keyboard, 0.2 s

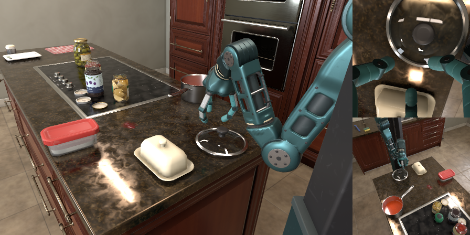R 125 356 720, -7 98 16, 24 17 -96, 54, tips 0 -35 153, 31 18 153, -31 18 152. Camera 478, 1 46 89, 100 -2 0

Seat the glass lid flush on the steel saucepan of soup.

> d25 f4 w14 i1 e7 l1
